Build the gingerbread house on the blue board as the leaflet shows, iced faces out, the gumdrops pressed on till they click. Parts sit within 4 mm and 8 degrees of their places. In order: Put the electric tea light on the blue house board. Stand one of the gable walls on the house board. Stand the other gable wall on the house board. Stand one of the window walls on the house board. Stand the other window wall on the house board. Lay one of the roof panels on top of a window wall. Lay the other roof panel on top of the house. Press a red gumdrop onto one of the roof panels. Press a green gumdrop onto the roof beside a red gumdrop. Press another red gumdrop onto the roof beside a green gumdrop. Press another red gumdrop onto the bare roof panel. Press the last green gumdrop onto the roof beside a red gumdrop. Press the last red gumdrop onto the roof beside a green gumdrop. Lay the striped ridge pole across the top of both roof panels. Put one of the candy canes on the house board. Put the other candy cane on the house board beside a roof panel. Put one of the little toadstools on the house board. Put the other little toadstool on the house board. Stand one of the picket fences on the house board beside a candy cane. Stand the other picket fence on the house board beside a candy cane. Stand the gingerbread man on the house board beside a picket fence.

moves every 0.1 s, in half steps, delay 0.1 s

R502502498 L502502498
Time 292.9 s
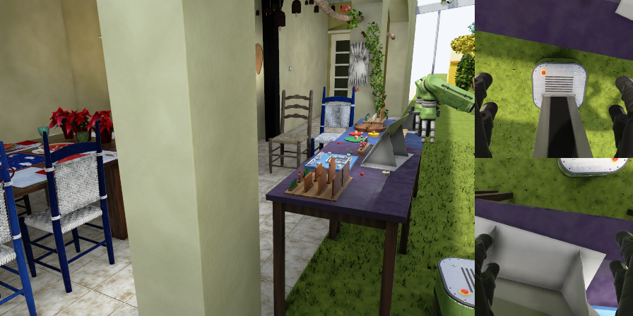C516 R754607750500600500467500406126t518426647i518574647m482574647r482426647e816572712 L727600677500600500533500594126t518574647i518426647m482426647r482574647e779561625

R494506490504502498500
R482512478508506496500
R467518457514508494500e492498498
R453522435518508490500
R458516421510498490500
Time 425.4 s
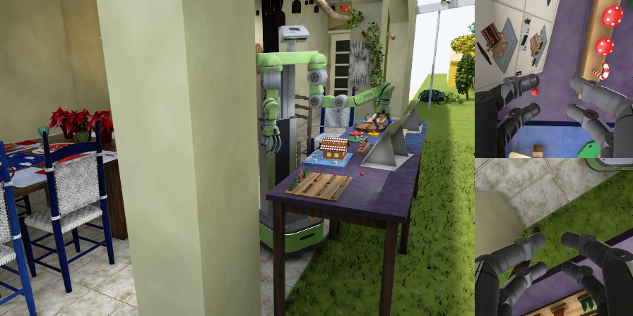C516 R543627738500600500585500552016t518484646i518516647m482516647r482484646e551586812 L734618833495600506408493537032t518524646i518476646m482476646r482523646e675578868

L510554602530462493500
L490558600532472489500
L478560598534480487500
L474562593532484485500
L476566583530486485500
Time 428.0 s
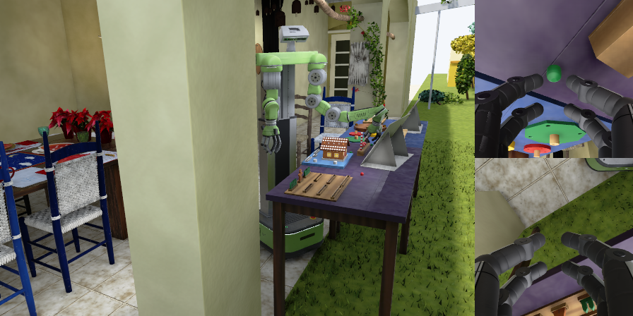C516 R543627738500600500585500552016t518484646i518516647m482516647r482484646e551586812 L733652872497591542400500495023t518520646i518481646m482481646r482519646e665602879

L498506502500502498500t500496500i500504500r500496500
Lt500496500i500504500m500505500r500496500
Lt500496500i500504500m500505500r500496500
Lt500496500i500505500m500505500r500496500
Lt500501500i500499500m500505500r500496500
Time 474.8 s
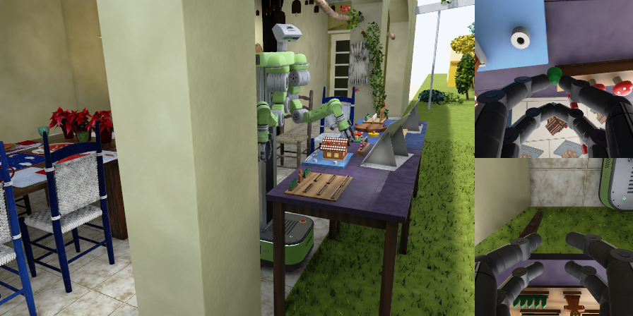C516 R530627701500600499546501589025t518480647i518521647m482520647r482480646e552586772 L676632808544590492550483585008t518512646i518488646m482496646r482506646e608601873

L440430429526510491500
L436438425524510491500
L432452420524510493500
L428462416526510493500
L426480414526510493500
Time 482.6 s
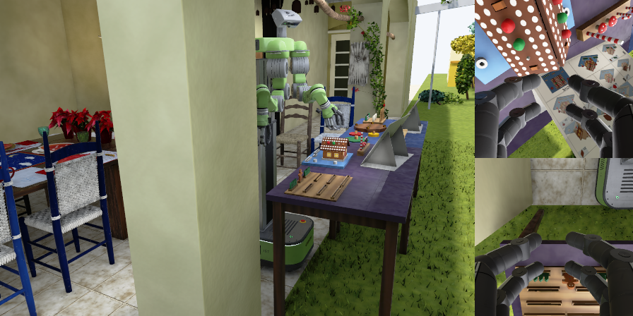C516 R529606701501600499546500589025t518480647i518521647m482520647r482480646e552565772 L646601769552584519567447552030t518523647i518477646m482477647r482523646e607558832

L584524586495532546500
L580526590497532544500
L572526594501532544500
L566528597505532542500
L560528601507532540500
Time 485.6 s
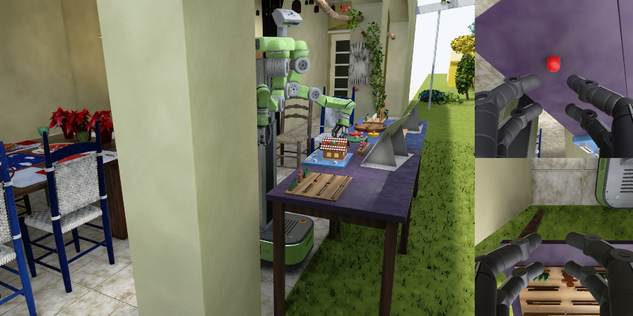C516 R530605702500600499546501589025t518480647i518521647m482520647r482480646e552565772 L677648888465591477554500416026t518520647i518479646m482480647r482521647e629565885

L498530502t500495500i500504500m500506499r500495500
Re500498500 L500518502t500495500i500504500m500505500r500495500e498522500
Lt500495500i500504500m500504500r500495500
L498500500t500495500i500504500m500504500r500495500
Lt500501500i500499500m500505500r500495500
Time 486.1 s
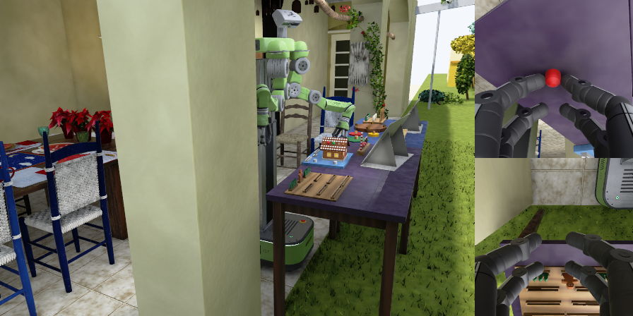C516 R530606702500600499546501589025t518480647i518521647m482520647r482480646e552565772 L678653889465591477554500416015t518514647i518483646m482487647r482515647e629570885

Lt500501500m500505500r500495500
Lm500505500r500495500
Lm500505500r500495500
Lm500504500r500495500
Lt500493497i500509497m500508496r500492496
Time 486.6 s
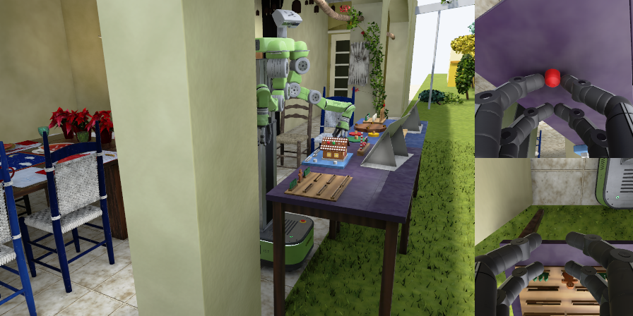C516 R530605702500600499546501589025t518480647i518521647m482520647r482480646e552564772 L677653889465591477554500416016t518514647i518482646m482493647r482508647e629570885

Lt500487494i500518493m500516491r500484491
Lt500483492i500524490m500522487r500478487
Lt500489496i500516494m500515492r500485492
L500496500t500494498i500509497m500509496r500491496
L500480496
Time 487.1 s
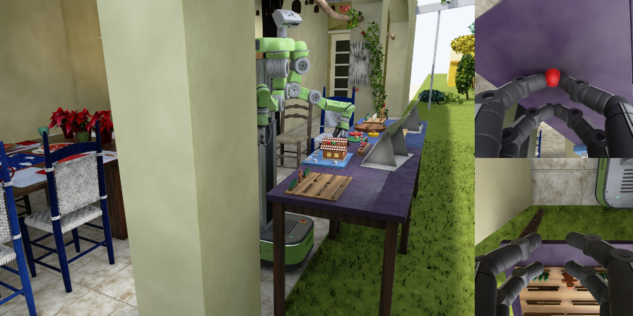C516 R530605701500600499546501589025t518480647i518521647m482520647r482480646e552564772 L677653888465591477554500416011t518511646i518485646m482495646r482506646e629570885

L502460486502496502500
L507446456504486506500
L512440424506476508500t500492497i500512496m500511495r500489495
L516438406506472510500t500490496i500514495m500514493r500486493
L518436402506470512500t500488495i500516493m500516492r500484492
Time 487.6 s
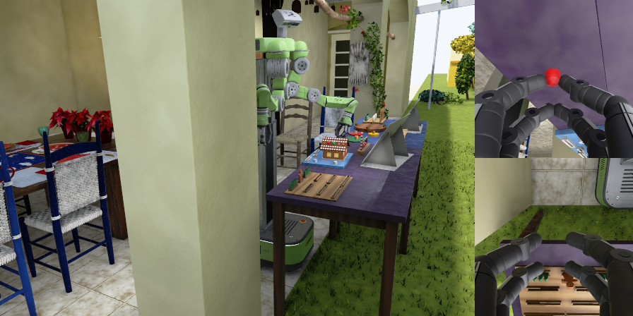C516 R530605702500600499546501589025t518480647i518521647m482520647r482480646e552564772 L679642877465590476563505423011t518512646i518485646m482495646r482506646e628567882

L520436402506470512500t500487494i500518492m500518490r500482490
L520436402506468512500t500486493i500521491m500520489r500480489
L518438400508468510500t500485493i500522490m500521488r500479488
L514438400510468508500
L510438398512468502500
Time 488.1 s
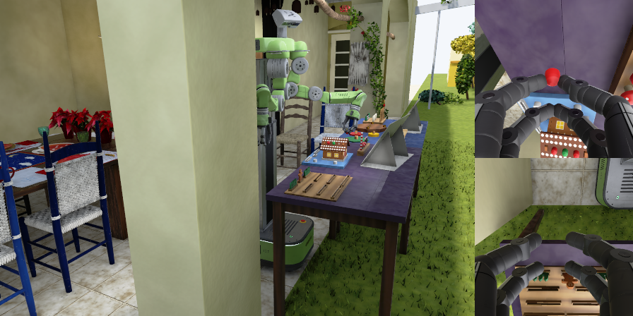C516 R530605701500600499546501589025t518480647i518521647m482520647r482480646e552564772 L685626852463589473581517443010t518511646i518485646m482495646r482506646e631563876

L508438398516466498500
L502440396522464488500
L496444394526462481500t500488495i500518492m500517491r500482491
L488450394533462469500t500493497i500511496m500511495r500489495
L482454394535460459500t500494498i500509497m500509496r500491496
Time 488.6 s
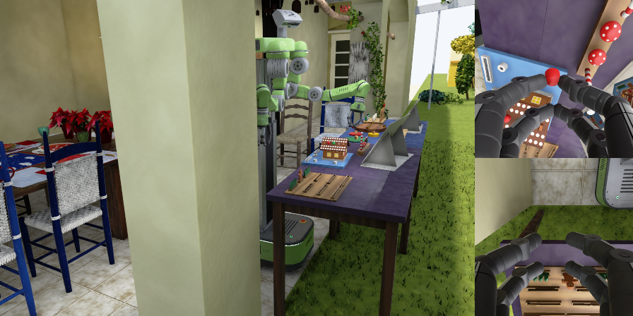C516 R530605701500600499546501589025t518480647i518521647m482520647r482480646e552564772 L686611825479596482595516475010t518511646i518485646m482495646r482506646e630564868

L474462401537460447500
L468472411535462441500m500509496
L464480415533462437500t500492497i500510496m500510495r500490495
L460486415529462435500t500493497i500509497m500509496r500491496
R500498502 L450498411521460434500t500492496i500511496m500510495r500489495
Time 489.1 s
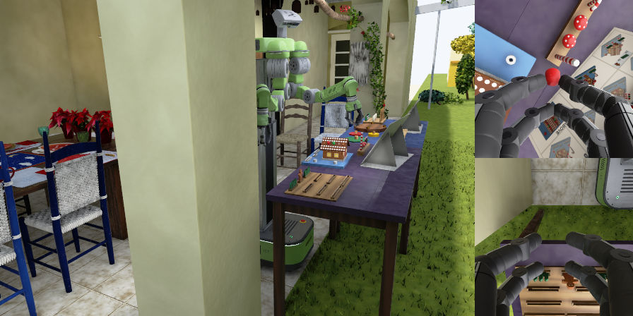C516 R530606701500600499546501589025t518480647i518521647m482520647r482480646e552564772 L681604803524596513597476505011t518512647i518485646m482495646r482506646e622566854

L440506409511460434500t500492497
Re500498500 L432516408499460442500e464498415
L426526412487462450500t500491496i500513495m500512494r500487494
L422536422475464463500t500489495i500515494m500515493r500485493
L420544430467466473500t500488494i500518492m500517491r500483491
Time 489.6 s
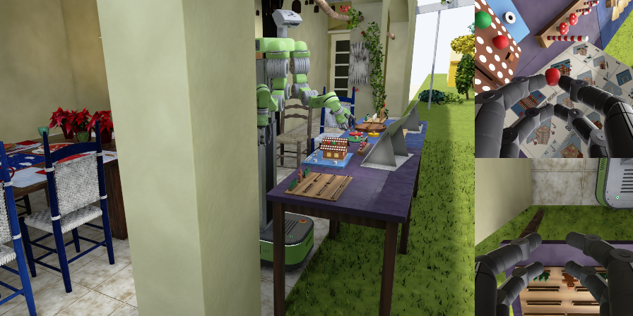C516 R530606701500600499546501589025t518480647i518521647m482520647r482480646e552564772 L667605779560571536564430531011t518511646i518485646m482495646r482506646e614565833

L421548436462468481500t500487494i500520491m500519490r500481490
L427552442462470483500t500485493i500522490m500521488r500479488
L453550469472478489500
L480546496482488496500
L496532508
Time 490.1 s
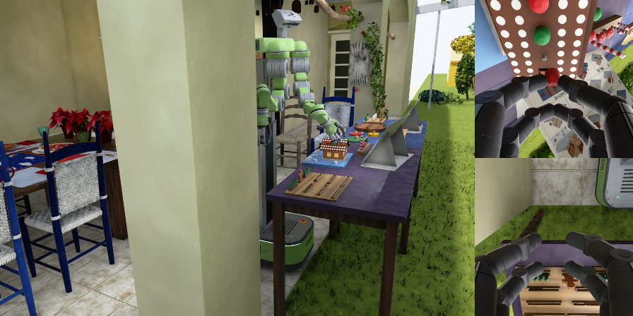C516 R529606701500600499546501589025t518480647i518521647m482520647r482480646e552564773 L648619763565568534536433565009t518510646i518485646m482495646r482506646e606568819

L500514508496498502500t501488495i499519492m500518491r500482491
Lt501493497i499512496m500511495r500489495
Lt500494498i499510497m500509496r500491496
L500500504
L500502506i499510496
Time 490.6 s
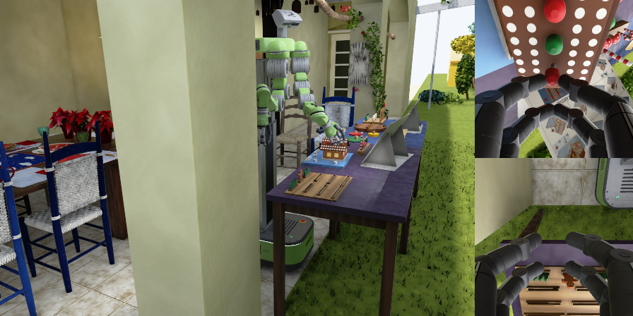C516 R530605701500600499546501589025t518480647i518521647m482520647r482480646e552564773 L648622764564569533535435568011t519511647i518485646m482495646r482506646e606570820

L502502510500502500500t500493497i499510496
L504504512
L504506512
L502508510
L502506508
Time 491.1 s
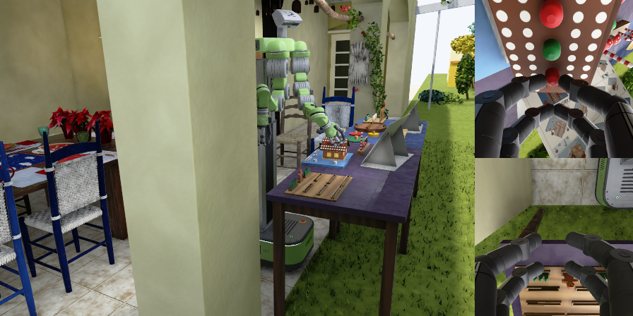C516 R530605701500600499546501589025t518480647i518521647m482520647r482480646e552564773 L649623766564569533536435567011t518511647i518485646m482495646r482506646e606572822

L502504506
hold
hold
Lt500491496i499513495m500512494r500488494
L502504508498500498500t500486493i499521490m500520489r500480489
L504508510498498498500t500479488i499531483m500529481r500470481e500498504
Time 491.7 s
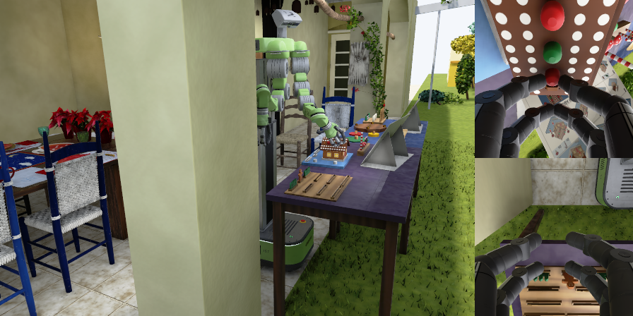C516 R530606701500600499546501589025t518480647i518521647m482520647r482480646e552564773 L649624766564569533536435567010t518511646i518485646m482495646r482506646e606572822

L504510512t501474485i499537477m500535475r500464475
L506512514t501472483i499540474m500538471r500461471
L506516516t501470481i499543470m500541466r500459467
L508520518i499543471
L508522518i499543471
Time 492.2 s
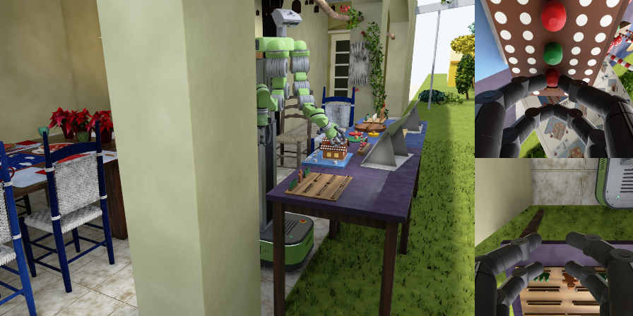C516 R529606701500600499546501589025t518480647i518521647m482520647r482480646e552564773 L650624766565569532534436568008t518510645i518486645m482496645r482505645e607572823

L510524520t500470480
L502500504500500500500
L500500504
hold
hold
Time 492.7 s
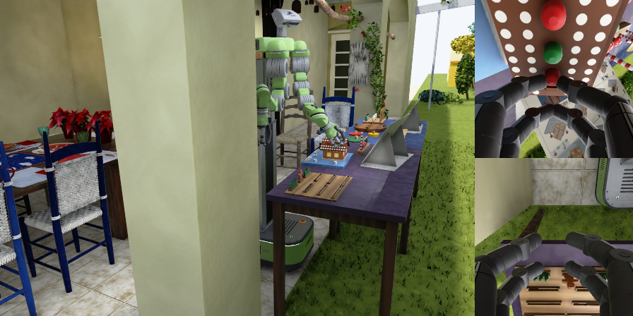C516 R530606701500600499546501589025t518480647i518521647m482520647r482480646e552564773 L650624766564569533535436569007t518509645i518486645m482496645r482505645e607572823

hold
hold
L498500504502500498500t501479488i500532482m500531479r500469479
Lt500493497i500510496m500510495r500490495
Lt500501500i500499500m500499500r500501500
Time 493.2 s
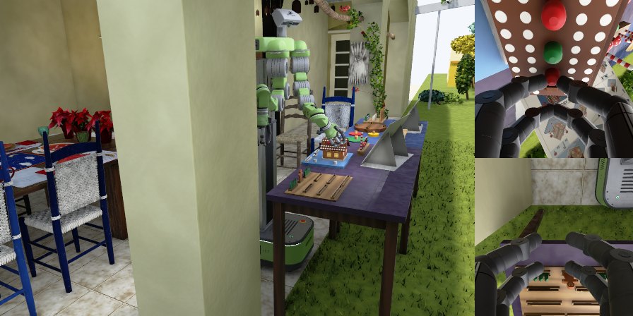C516 R530605701500600499546501589025t518480647i518521647m482520647r482480646e552564773 L649624766565569533534435568008t518509645i518486645m482496645r482505645e606572823

L500496502t500501500i500499500m500499500r500501500
L494480492500502500500t500501500i500499500m500499500r500501500
L490460486500504500500t500502500i500499500m500499500r500501500
L498428498506518502500t500507500i500495500m500492500r500508500
L510412522512532504500t500514501i500488501m500483500r500516500
